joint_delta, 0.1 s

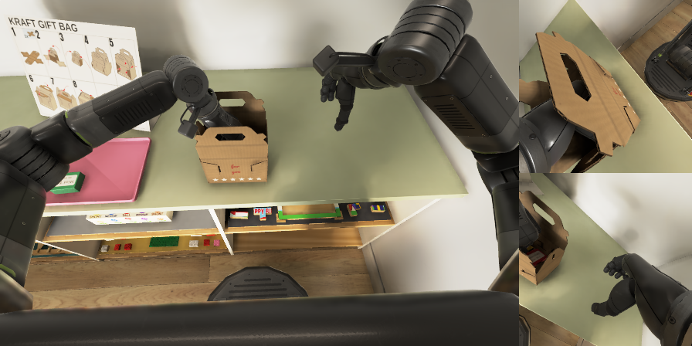R joints 62 43 -42 128 52 -105 54, 431 -173 1053, 0 0 -100, 100 10 0, 70, tips 15 4 124, 21 89 125, 4 90 125, -12 90 121, -27 92 108. L joints 69 31 -73 95 81 -81 -31, 441 83 899, 0 31 -95, 1 95 31, 31, tips 16 -14 124, 14 -76 125, 6 -45 62, -10 -43 56, -22 -41 51. Torso joints 313. Base. Head -2 57. Camera 75 -3 1389, 52 -2 -85, -4 -100 0

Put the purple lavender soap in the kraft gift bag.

R500500500500500500500501t499500500i500500500m500501500r500500500 L485498494493487515492485t501486498i502514497m500501501r500500500l500500500 B500500500
